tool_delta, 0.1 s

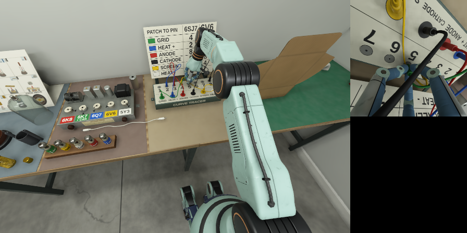R 86 549 637, -20 98 -4, -96 -21 -17, 6, tips 0 -9 146, 9 6 147, -11 6 146. Base. Head -10 56. Camera 621, 0 83 56, 100 0 0

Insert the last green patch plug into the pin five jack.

R500503490500500500539t500533475i460477458m539478461 B500500500
